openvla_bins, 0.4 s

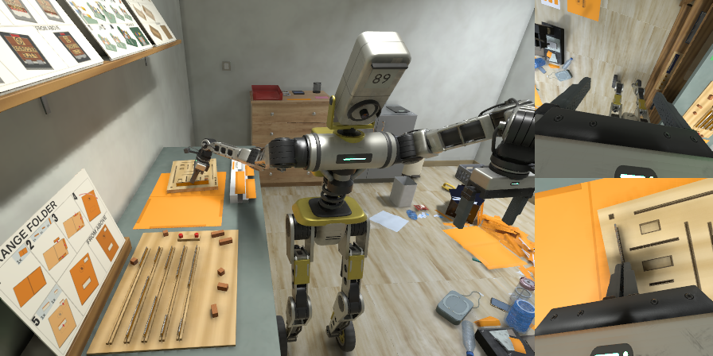R -376 11 1449, -47 82 34, -19 -47 86, 3. L 477 93 633, -2 88 48, -99 4 -12, 110. Base. Camera 1603, 2 -88 -48

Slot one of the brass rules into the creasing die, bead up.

129 135 131 127 125 134 0 128 128 128 128 128 128 255 128 128 128
